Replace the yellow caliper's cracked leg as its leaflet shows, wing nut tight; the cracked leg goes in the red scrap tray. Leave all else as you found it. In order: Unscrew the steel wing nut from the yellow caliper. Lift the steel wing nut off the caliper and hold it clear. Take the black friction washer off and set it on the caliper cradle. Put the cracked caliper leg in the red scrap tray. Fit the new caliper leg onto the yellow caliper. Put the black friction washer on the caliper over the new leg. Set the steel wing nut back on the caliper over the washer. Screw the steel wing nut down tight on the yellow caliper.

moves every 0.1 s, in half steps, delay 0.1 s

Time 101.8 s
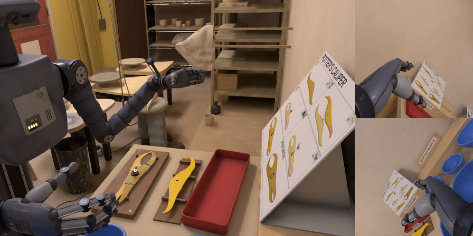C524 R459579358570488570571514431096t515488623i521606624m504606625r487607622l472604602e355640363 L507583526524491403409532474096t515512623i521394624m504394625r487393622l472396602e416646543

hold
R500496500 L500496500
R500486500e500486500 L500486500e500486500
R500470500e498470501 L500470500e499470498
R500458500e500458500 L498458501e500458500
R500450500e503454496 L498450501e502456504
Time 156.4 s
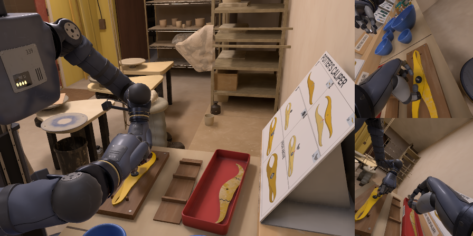C524 R474590392523572566524430568002t516534624i516558625m507545562r490543556l478542550e383581340 L465625443500600500501500600017t517475607i518431609m506456566r490459559l478460553e449600540

Lm500500505r500500502l500500502
Lr500500502l500500502
L500500500m500500502
Lt513493502i500492503m500500507r500501503
Lt536476500i500470509m498490532r500502517l501501506
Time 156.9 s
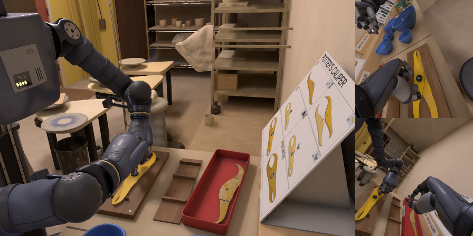C524 R474590392523572566524431568002t516534624i516558625m507545562r490543556l478542550e383581340 L465624443500600500501500600016t517475607i517432608m506456573r490459564l478460558e450599541

Rt500510497 Lt546457489i502445502m497448551r497476549l497494530
Lt535445475i506437485m498404529r492423548l488459545
Lt507444467i508462485m500403494r493402518l477426525
Lt491461474i508481486r496420483l483430500
Lt492482485i505495496m501489492r500472486l494465490
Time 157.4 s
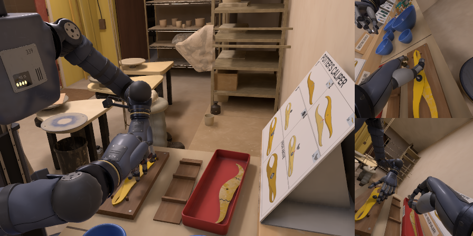C524 R474590392523572565524431568002t516534624i516558625m507545562r490543556l478542550e383581340 L465624443500600500501500600036t571416586i522363603m503367619r483392620l463423605e450599541

Lt495498500i499507507m500508506r500494495l500489493
Lt497514511i491539526m499545520r501524514l501505503
Lt488528516i490570528m500586500r504567512l508539511
Lt477540510i495577515m502590463r507592479l516571491
Lt468542496i500557501m503556454r506570453l516564465
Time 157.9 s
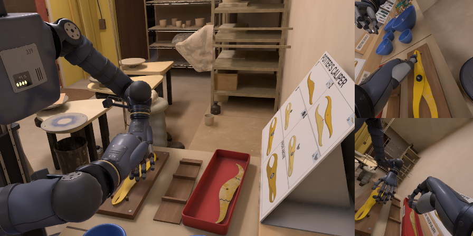C524 R474590392523572565524431568002t516534624i516558625m507545562r490543556l478542550e383581340 L465624443500600500501500600000t555411585i517395624m503401625r484390618l461398600e450599541

Lt474531492i501527496r504530455l519530458
Lt485518496m501503491
Lt495505498i501505499m500501494r500501493l501501492
R499502503498500501500 L500500500500502500500t498502499i500503499m500500495r500500496l500500497
R495510521489504505500 L500498504496504502500t498502499
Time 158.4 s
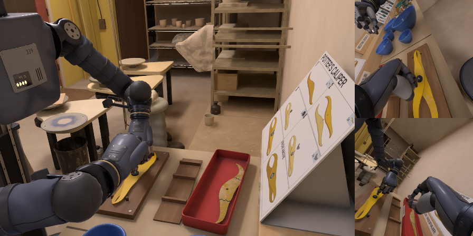C524 R474590392523572565524431568002t516534624i516558625m507545562r490543556l478542550e383581340 L465624443500600500501500600000t523454582i517450625m506457578r490460569l478461561e450599541

R492518542480510510500 L501496511489504501500i500501500l500500499
R489522557475514513500 L501494515483504502500t499501499
R487526563471514514500 L500494518481506503500
R485528564471514514500 L500494518479506504500
R487530563471514513500 L502494517479506504500
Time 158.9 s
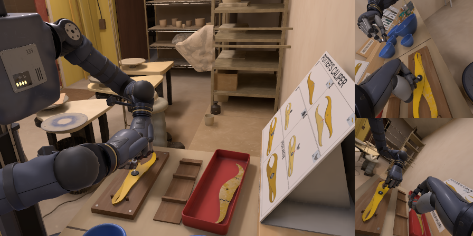C524 R472596402520585549536447577002t516534624i516558625m507545562r490543556l478542550e381578338 L466623446498599489505511599000t521456580i517453624m506457575r490460567l478461560e447598548

R487530563469514514500 L502494517479508504500
R489528562471516514500 L500494518479508504500
R490526556476520514500 L500494518479506504500
R490524547479522513500 L500494518479506504500
R492520538487528509500e527502513 L502498517479506502500
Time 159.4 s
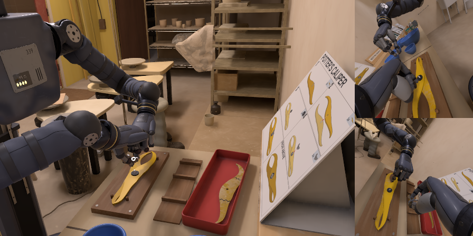C524 R469604418513597522554474580002t516534624i516558625m507545562r490543556l478542550e390573338 L466621450494595470511530595000t521456580i517453624m506457575r490460567l478461560e441596557

R493516530493534508500 L502502517479506502500
R494514528495536507500 L501504515479506504500
R496516527496536506500 L501506515479506504500
R496516527496536506500 L500510513479508504500
R495514525496536506500 L500512513481508503500
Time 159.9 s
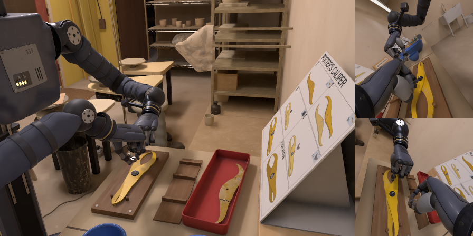C524 R467609427510599511577486562002t516534624i516558625m507545562r490543556l478542550e395578343 L466621454489587452515549586000t521456580i517453624m506457575r490460567l478461560e434596562

R497514524496536506500 L500512513481506503500
R497514524496536509500 L500512513481506503500
R496514527496536509500 L499512512483506502500
R496514527496536506500 L500514509486506503500
R495514525496536504500 L500516504487504502500
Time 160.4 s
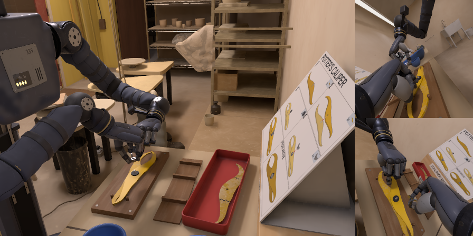C524 R465613433505600505594493533002t516534624i516558625m507545562r490543556l478542550e402587354 L466624457483577438519564574000t521456580i517453624m506457575r490460567l478461560e427601560

R497516524495534507500e531520547 L498518501492502502500
R496518522496528506500 L496522497496502502500
R497520517496524504500 L497524495
R496528511497516504500 L499522494
R500530504498510501500 L500518496
